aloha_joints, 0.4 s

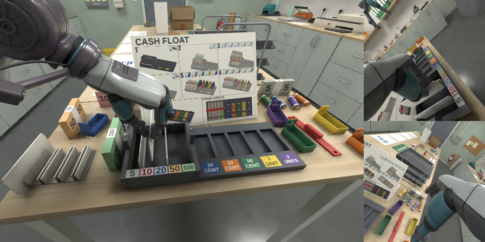R joints 47 110 22 107 105 -79 24, 594 -490 359, 0 0 -100, 100 0 0, 119, tips 21 -14 152, 30 130 154, 6 130 155. L joints 119 50 -62 132 99 -69 -11, 540 28 128, 17 -5 -98, 0 100 -6, 0, tips 21 -48 153, 30 -66 155, 6 -67 155. Torso joints 267. Base. Head -7 39. Camera 267 -10 367, 78 -9 -62, -12 -99 0
[2.078, 0.879, -1.077, 2.296, 1.720, -1.199, -0.192, 0.00, 0.021, -0.048, 0.153, 0.030, -0.066, 0.155, 0.006, -0.067, 0.155, 0.819, 1.923, 0.379, 1.869, 1.841, -1.373, 0.418, 1.00, 0.021, -0.014, 0.152, 0.030, 0.130, 0.154, 0.006, 0.130, 0.155, 0.267, 0.000, 0.000, 0.000, -0.120, 0.673]

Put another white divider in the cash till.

[2.019, 0.900, -1.096, 2.329, 1.649, -1.153, -0.173, 0.00, 0.023, -0.061, 0.149, 0.030, -0.057, 0.152, 0.006, -0.063, 0.152, 0.818, 1.924, 0.379, 1.869, 1.841, -1.372, 0.418, 1.00, 0.021, -0.014, 0.152, 0.030, 0.130, 0.154, 0.006, 0.130, 0.155, 0.267, 0.000, 0.000, 0.000, -0.120, 0.673]
